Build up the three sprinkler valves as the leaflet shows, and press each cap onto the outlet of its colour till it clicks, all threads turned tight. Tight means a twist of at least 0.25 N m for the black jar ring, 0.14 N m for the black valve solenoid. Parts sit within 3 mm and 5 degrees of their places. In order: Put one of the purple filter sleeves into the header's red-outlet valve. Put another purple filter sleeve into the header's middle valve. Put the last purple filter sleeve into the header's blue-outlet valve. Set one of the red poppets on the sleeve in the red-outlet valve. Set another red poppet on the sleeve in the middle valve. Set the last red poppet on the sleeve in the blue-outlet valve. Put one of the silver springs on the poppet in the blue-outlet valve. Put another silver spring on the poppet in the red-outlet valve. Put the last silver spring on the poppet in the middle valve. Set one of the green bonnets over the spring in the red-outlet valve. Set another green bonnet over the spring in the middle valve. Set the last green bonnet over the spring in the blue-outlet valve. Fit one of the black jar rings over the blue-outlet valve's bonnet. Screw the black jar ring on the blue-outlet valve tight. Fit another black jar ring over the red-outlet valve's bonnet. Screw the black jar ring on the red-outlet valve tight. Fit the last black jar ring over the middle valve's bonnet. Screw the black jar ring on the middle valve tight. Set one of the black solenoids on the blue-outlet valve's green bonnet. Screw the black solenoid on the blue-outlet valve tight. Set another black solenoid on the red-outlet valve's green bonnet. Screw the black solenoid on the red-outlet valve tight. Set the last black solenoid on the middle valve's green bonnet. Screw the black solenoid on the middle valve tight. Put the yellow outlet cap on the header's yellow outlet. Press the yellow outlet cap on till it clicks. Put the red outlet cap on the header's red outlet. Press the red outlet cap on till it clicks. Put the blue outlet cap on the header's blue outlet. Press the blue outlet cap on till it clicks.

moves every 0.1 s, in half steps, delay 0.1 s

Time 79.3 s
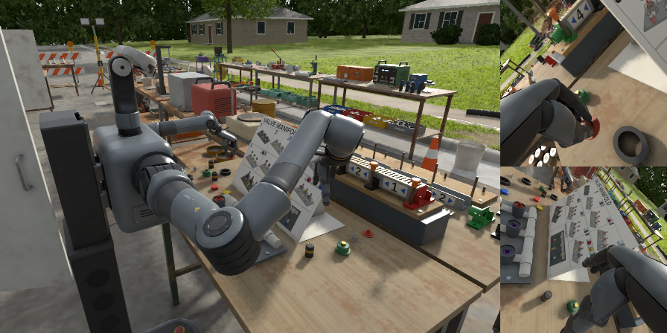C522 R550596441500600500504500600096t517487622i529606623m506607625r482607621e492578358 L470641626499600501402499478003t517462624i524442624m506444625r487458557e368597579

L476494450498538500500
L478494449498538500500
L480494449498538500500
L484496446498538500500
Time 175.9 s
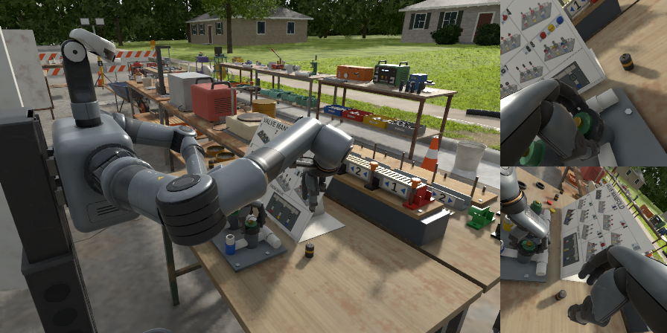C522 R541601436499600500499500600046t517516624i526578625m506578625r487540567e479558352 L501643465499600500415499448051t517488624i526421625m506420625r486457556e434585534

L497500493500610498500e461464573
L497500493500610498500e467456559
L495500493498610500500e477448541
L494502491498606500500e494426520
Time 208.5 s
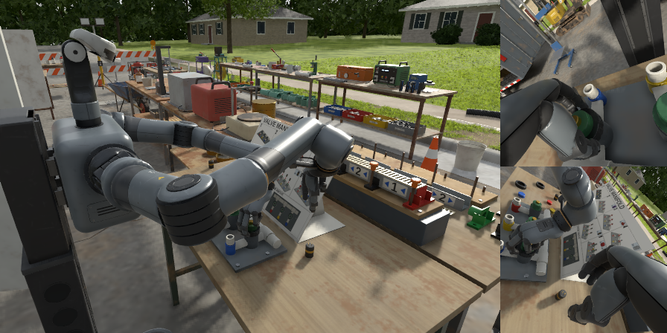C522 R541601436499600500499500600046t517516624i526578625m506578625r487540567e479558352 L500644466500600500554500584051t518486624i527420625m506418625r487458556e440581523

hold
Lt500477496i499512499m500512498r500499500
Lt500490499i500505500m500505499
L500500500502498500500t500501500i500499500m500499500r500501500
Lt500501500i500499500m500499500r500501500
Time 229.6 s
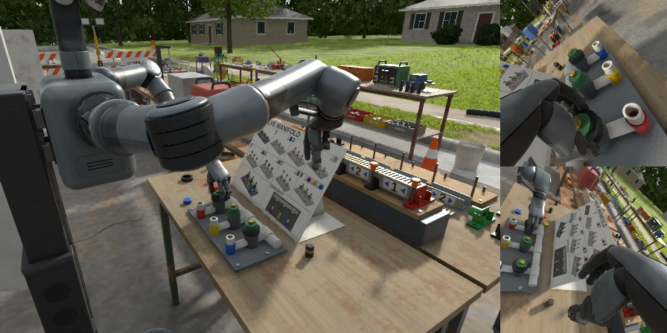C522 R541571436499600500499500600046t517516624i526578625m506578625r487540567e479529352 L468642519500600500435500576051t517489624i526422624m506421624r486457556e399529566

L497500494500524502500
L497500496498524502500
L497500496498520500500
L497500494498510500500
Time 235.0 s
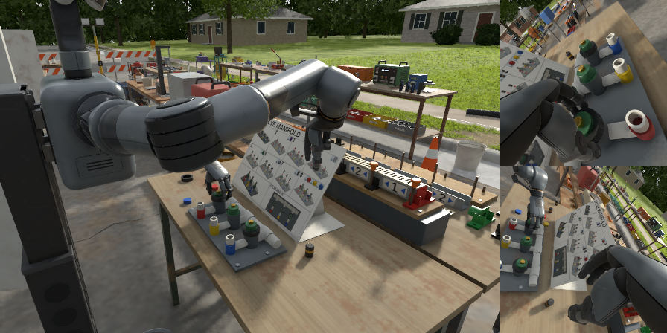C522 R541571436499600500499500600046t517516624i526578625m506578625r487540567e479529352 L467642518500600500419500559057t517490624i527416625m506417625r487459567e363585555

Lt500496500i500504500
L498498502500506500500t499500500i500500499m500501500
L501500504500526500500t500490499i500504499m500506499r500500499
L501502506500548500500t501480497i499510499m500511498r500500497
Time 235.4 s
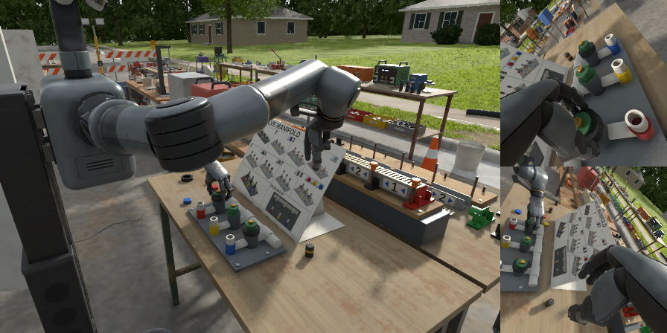C522 R541571436499600500499500600046t517516624i526578625m506578625r487540567e479529352 L467642518500600500422499563055t517488624i527417625m506416625r487459567e365584556

L501502506500574500500t502474496i499514499m500513498
L501500506500596500500r500500497e582478513
L503500506500604502500t501474495i499516498m500515497r500500497
L503500504500606502500t501475495r500500497
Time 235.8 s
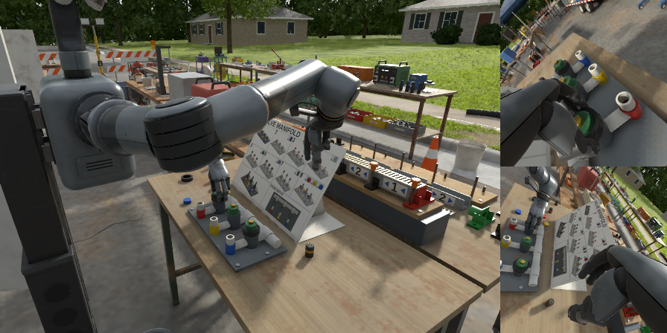C522 R541571436499600500499500600046t517516624i526578625m506578625r487540567e479529352 L467643519500600501462499592051t518485624i527418625m506417624r487459564e375579559

L502500502500606500500r500500497
L502500502500600500500r500500497
L502498502500582502500
L502498502500558502500r500499497
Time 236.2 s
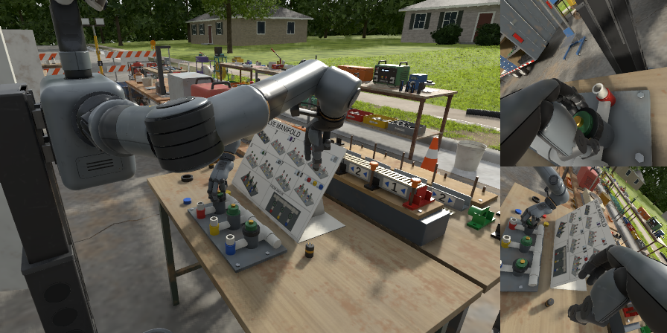C522 R541571436499600500499500600046t517516624i526578625m506578625r487540567e479529352 L467643519500600500545500589051t517485624i527418625m506417624r487459559e399576555

L502498502502530502500
L500498502
L500498502500500500500r500499499
hold
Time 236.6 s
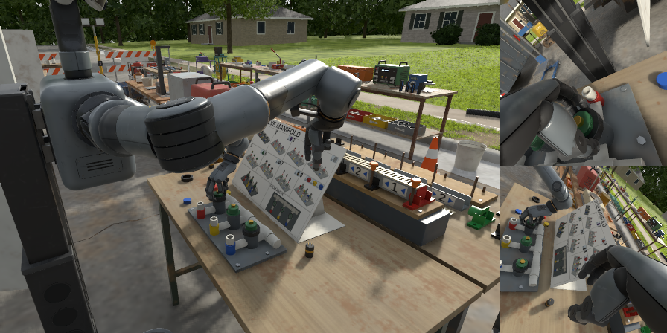C522 R541571436499600500499500600046t517516624i526578625m506578625r487540567e479529352 L468643520499600501562500579051t517485624i527418625m506417624r487458557e403575553

Lt501482497i499511499m500511498
Lt500495500i500503500m500503500
Lt500501500i500499500m500499500r500501500
Lt500501500i500499500m500499500
L500500502500498500500t500502500i500498500m500498500
Lt500502500i500498500m500498500
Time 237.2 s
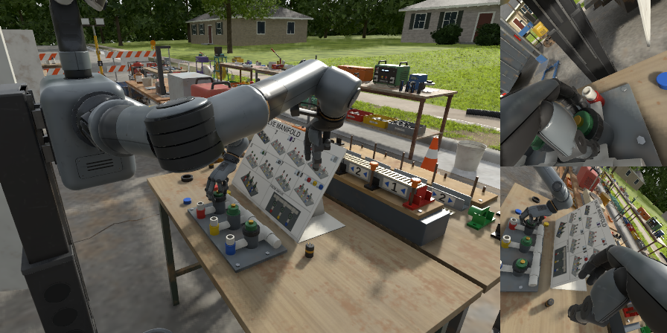C522 R541571436499600500499500600046t517516624i526578625m506578625r487540567e479529352 L468643520499600500561500579056t517487624i527416625m506414625r487458557e403575553

L498500500500494500500t500508500i501495500m500495500r500500502
L498500500500476500500t500508500i501493500m500493500r500501505
L498500500500456500500i500496500m500495500r500501508
L498500500500430500500i500499500m500500499r500501506
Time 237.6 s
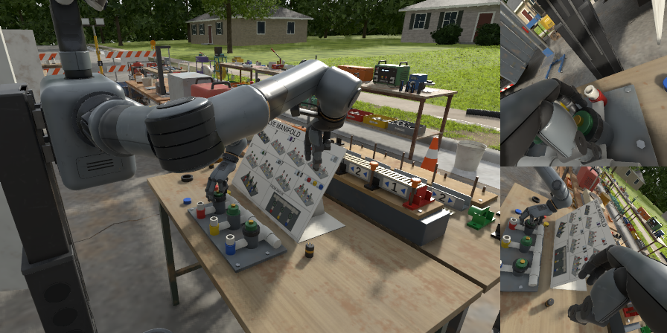C522 R541571436499600500499500600046t517516624i526578625m506578625r487540567e479529352 L468643520499600500546500589070t516495624i528409625m506408625r487460561e398576555

L496500499500408500500i500502500m500503500r500500505e417510524
L496500501498400500500
L496500501498400498500i500501500r500500502
L498500498500400498500
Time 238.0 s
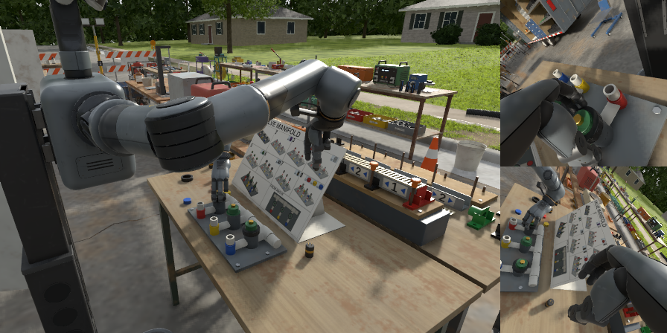C522 R541571436499600500499500600046t517516624i526578625m506578625r487540567e479529352 L467643520499600500474500597069t516496624i527411625m506411625r487460566e379579559

L497500496500400500500
L497500496500398500500
L499500496500398498500e425548459
L501498496502398498500
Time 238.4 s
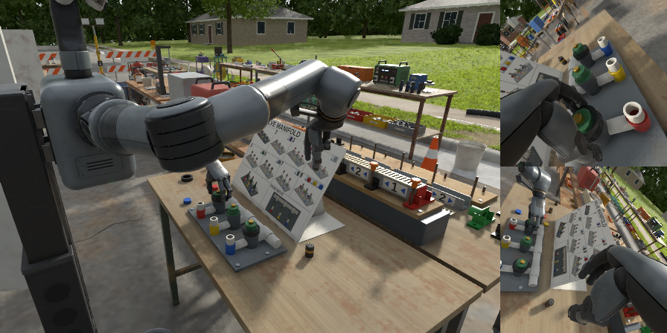C522 R541571436499600500499500600046t517516624i526578625m506578625r487540567e479529352 L467643520498600499420499560069t516496624i527411625m506411625r487460567e366581558

L501498496502398498500e456586409
L502500498502398500500
L502502498502398500500
L504500499502398500500
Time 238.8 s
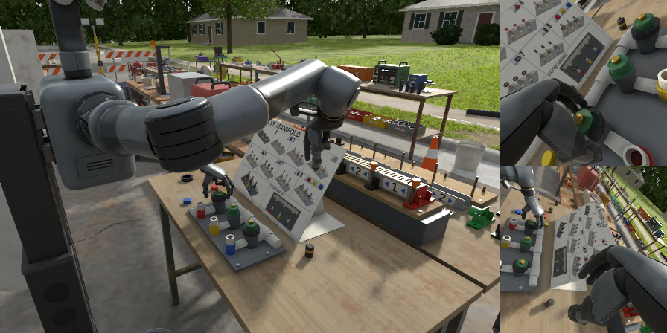C522 R541571436499600500499500600046t517516624i526578625m506578625r487540567e479529352 L467643518499600499403499478069t516496624i527411625m506411625r487460567e356602534

L502502498502398502500
L502502498502398502500
L504500497502404502500e568526418
L504500497503422504500e564510461
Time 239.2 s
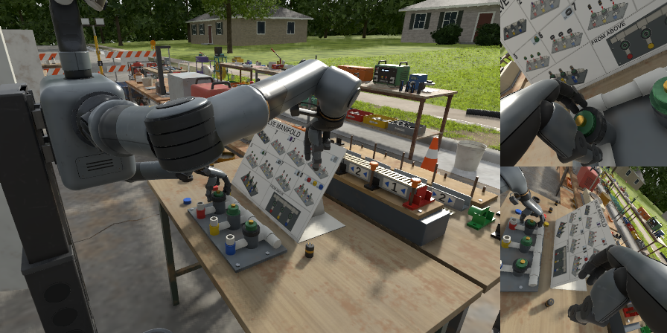C522 R541571436499600500499500600046t517516624i526578625m506578625r487540567e479529352 L468643518500600499445499417069t516496624i527411625m506411625r487460567e366612512

L502500498503446504500
L500500500502472502500e526500489
hold
hold
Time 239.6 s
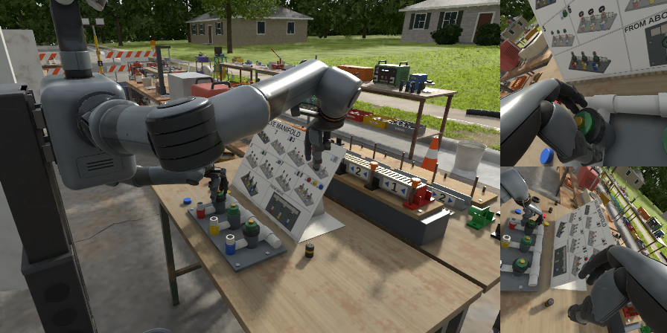C522 R541571436499600500499500600046t517516624i526578625m506578625r487540567e479528352 L468643518499600500468500405069t516496624i527411625m506411625r487460567e373612510

hold
L503500495500498500500t500498500i500503500m500503500
Lt500496500i500505500m500505500
L503500495m500505500
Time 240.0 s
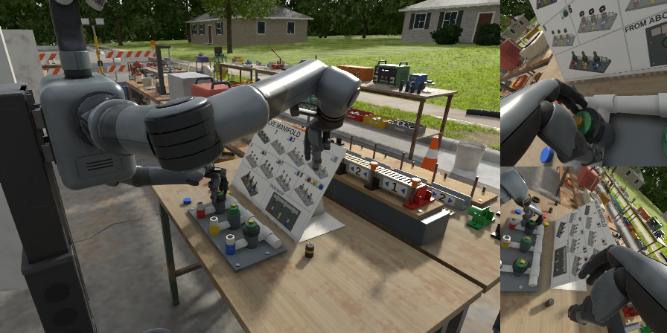C522 R541571436499600500499500600046t517516624i526578625m506578625r487540567e479528352 L468643518499600500469500405065t517494624i527413625m506413625r487460567e374612509

Lt500497500i500505500m500505500
L500500498t500497500i500505500m500505500
L500500498500502500500t500497500i500505500m500500499
Lt500496500i500499500
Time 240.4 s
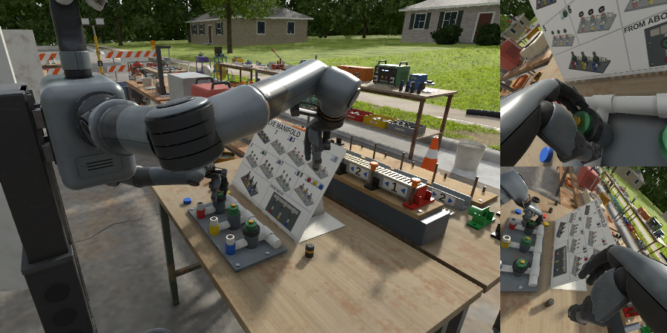C522 R541571436499600500499500600046t517516624i526578625m506578625r487540567e479528352 L468643517499600500468500405057t517491624i527418625m506416625r487460567e374612509

L500500498498506500500t500496500i500499500m500499500
L496498503500522500500t500496500
L495498507500542500500t500496500
L495500507500566500500i500502500m500502500
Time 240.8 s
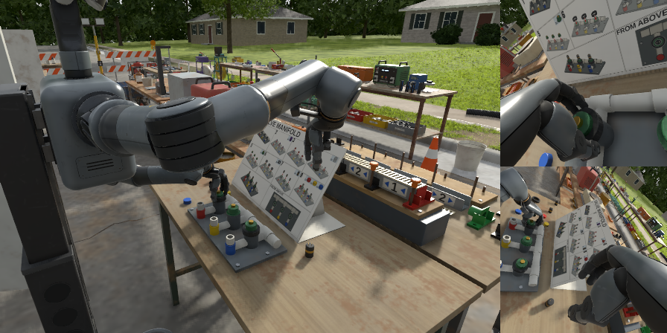C522 R541571435499600500499500600046t517516624i526578625m506578625r487540567e479528352 L468642517498600500452499412056t517488624i527416625m506415625r487460567e370611513

L497500505500586498500t501486499i499507500m500507499r500500498e440474583
L496500503500596498500t501476496i499512499m500511498r500500497
L496500503500598498500t501473495i499513499m500512498
L498498502500598498500t501473494i499515498m500513497r500500497e470436601
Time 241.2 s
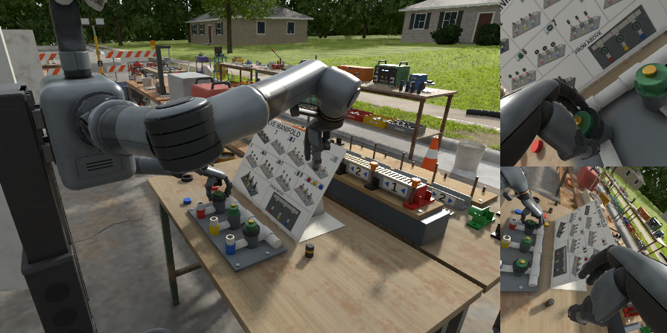C522 R541571436499600500499500600046t517516624i526578625m506578625r487540567e479529352 L467643518499600500407499463051t518485624i527418625m506417625r487460564e358604532

L498498502500598500500r500500497
L498498502500598500500m500514497
L498498502498598500500r500500497
L496498503498598500500
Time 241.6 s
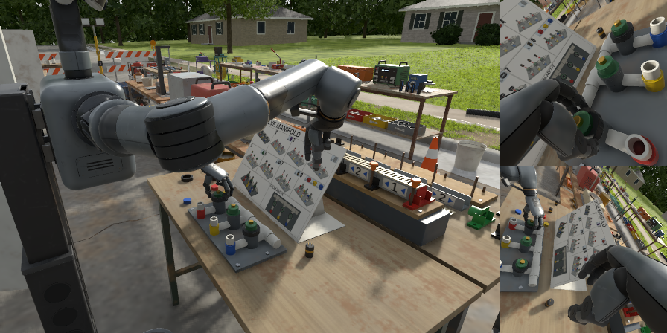C522 R541571436499600500499500600046t517516624i526578625m506578625r487540567e479529352 L467643518499600501406499535051t516485624i527418625m506417625r487460561e360586553

L496498503498598500500
L497498505498598500500r500499498e570446536
L499498504498598500500
L499496504500598500500
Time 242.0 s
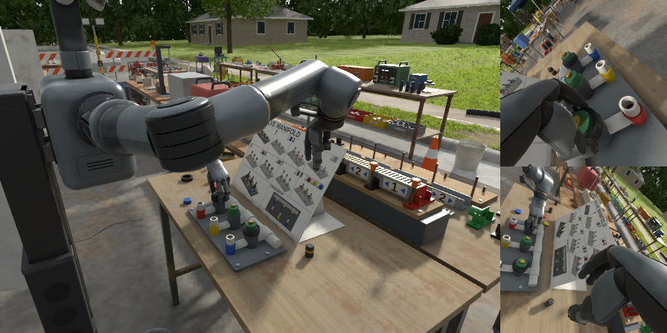C522 R541571435499600500499500600046t517516624i526578625m506578625r487540567e479528352 L467643519500600501455500589051t516485624i527418625m506417625r487459558e375574562

L499496504500598500500t504474495r500499498
L501496504500598502500
L503496504500594502500
L501496504500576502500
